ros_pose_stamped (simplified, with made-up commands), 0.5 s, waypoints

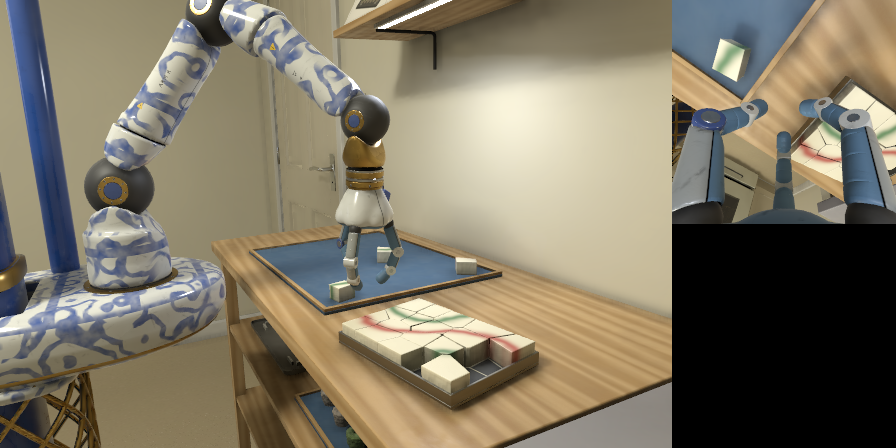R 407 -250 73, -1 7 -100, 18 -98 -7, 40, tips 0 -29 147, 24 14 146, -24 14 146. Base. Camera 64 -911 310, 40 89 -19, 91 -42 -4
pose: {position: {x: 0.4074, y: -0.2496, z: 0.0729}, orientation: {x: -0.995, y: -0.091, z: 0.000, w: 0.037}}
gripper: {position: 0.0399}
thumb: {thumb_x: 0.0000, thumb_y: -0.0285, thumb_z: 0.1465}
index: {index_x: 0.0238, index_y: 0.0137, index_z: 0.1460}
middle: {middle_x: -0.0242, middle_y: 0.0138, middle_z: 0.1459}
base: {forward: 0.0000, left: 0.0000, turn_left: 0.000}

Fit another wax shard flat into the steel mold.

pose: {position: {x: 0.4054, y: -0.1629, z: 0.0589}, orientation: {x: -0.990, y: 0.144, z: 0.002, w: -0.001}}
gripper: {position: 0.0416}
thumb: {thumb_x: 0.0000, thumb_y: -0.0290, thumb_z: 0.1466}
index: {index_x: 0.0236, index_y: 0.0134, index_z: 0.1457}
middle: {middle_x: -0.0250, middle_y: 0.0147, middle_z: 0.1467}
base: {forward: 0.0000, left: 0.0002, turn_left: 0.000}
